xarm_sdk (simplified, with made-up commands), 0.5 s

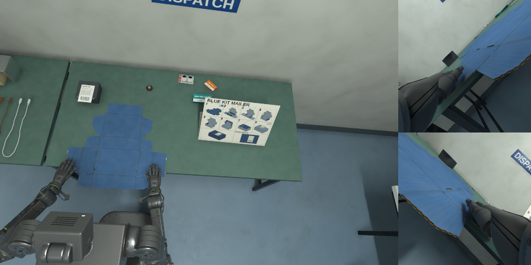R 382 -171 769, 31 5 -95, 94 14 31, 24, tips 46 87 63, 22 120 81, 4 127 87, -15 121 82, -33 102 73. L 377 287 770, 31 -4 -95, -94 13 -32, 24, tips 47 -88 62, 23 -121 81, 3 -127 88, -15 -121 82, -33 -101 74. Base. Camera 122 -276 2227, 36 -10 -93, 4 -99 12
right.set_servo_cartesian([381.8, -170.7, 769.2, 161.9, 0.0, 98.5])
right.set_gripper_position(252)
right.move_thumb(46.5, 87.3, 62.6)
right.move_index(21.9, 120.4, 81.0)
right.move_middle(4.0, 127.2, 87.2)
right.move_ring(-14.7, 121.3, 82.0)
right.move_little(-33.4, 102.0, 73.3)
left.set_servo_cartesian([377.1, 287.4, 769.9, -161.5, 0.1, -97.6])
left.set_gripper_position(251)
left.move_thumb(46.5, -87.6, 62.1)
left.move_index(22.9, -121.2, 81.0)
left.move_middle(2.6, -126.8, 88.1)
left.move_ring(-14.8, -121.3, 82.1)
left.move_little(-33.1, -101.4, 74.1)
base.move(0.0, 0.0, 0.0)

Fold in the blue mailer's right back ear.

right.set_servo_cartesian([412.0, -211.3, 820.9, 175.7, 0.2, 107.6])
right.set_gripper_position(260)
right.move_index(22.9, 120.4, 81.0)
right.move_middle(3.8, 127.9, 86.6)
right.move_ring(-14.7, 121.2, 82.2)
right.move_little(-33.9, 103.6, 71.0)
left.set_servo_cartesian([338.1, 207.5, 782.1, -161.9, 0.1, -107.5])
left.set_gripper_position(265)
left.move_thumb(46.7, -88.2, 62.4)
left.move_index(22.8, -122.2, 79.9)
left.move_middle(4.0, -128.3, 85.9)
left.move_ring(-14.7, -122.0, 81.2)
left.move_little(-34.0, -103.1, 71.4)
base.move(0.0, -0.2, 0.0)
